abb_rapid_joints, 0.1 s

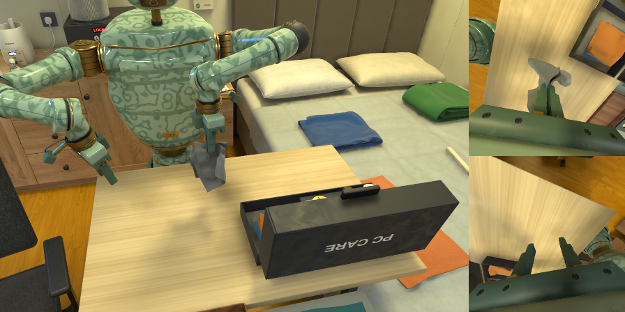R joints 102 45 -87 98 -109 105 -104, 502 -185 199, -10 23 -97, -84 -54 -5, 47. L joints 124 29 -108 107 -100 94 -34, 464 104 223, 1 0 -100, 98 19 1, 4. Torso joints 272. Base. Camera 1301 -11 811, -79 17 -59, 21 98 0
T_ROB_R: MoveAbsJ [101.9,45.4,-86.8,97.8,-108.8,105.1,-103.9], vmax, fine, tool0;
T_ROB_R: g_MoveTo 47.5;
T_ROB_L: MoveAbsJ [124.3,28.9,-108.1,106.9,-100.1,93.6,-34.2], vmax, fine, tool0;
T_ROB_L: g_MoveTo 3.7;
Set_torso [272.0];
Set_base [0.0,0.0,0.0];

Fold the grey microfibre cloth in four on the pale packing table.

T_ROB_R: MoveAbsJ [99.3,45.4,-82.8,95.8,-104.1,103.4,-100.0], vmax, fine, tool0;
T_ROB_R: g_MoveTo 44.5;
T_ROB_L: MoveAbsJ [125.3,28.9,-107.6,105.6,-99.5,95.3,-30.1], vmax, fine, tool0;
T_ROB_L: g_MoveTo 0.0;
Set_base [-0.1,0.0,0.0];
